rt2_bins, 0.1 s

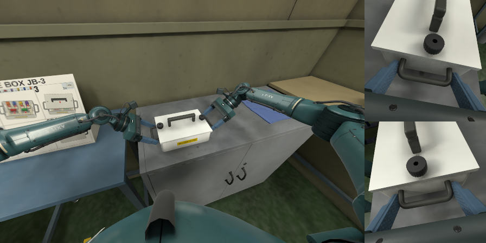R 540 -185 54, -13 74 -66, 98 19 1, 89. L 493 71 54, 13 -75 -65, -99 -17 0, 89. Base. Head -7 41. Camera 114 -10 446, 75 -9 -66, -12 -99 0

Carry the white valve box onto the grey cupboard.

0 128 128 125 128 128 128 73 128 128 126 128 128 128 73 128 128 128 128 128
